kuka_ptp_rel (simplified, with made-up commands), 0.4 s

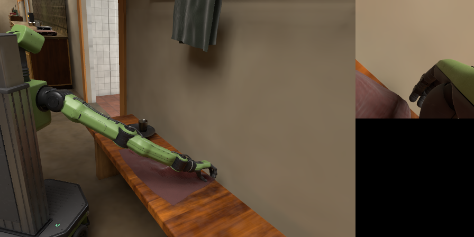R joints -11 67 19 16 73, 223 -885 25, 15 -47 -87, 65 -62 45, 30, tips 15 25 124, 21 69 125, 4 69 125, -12 70 122. Torso joints 313. Camera -913 -887 796, 92 15 -37, 19 -98 7

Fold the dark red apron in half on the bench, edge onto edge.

PTP_REL {A1 0.51, A2 -0.25, A3 -0.37, A4 0.15, A5 -0.54}
GRIP(31.5)
SET_thumb({thumb_x -0.1, thumb_y 2.7, thumb_z 0.1})
SET_torso({t1 40.8})
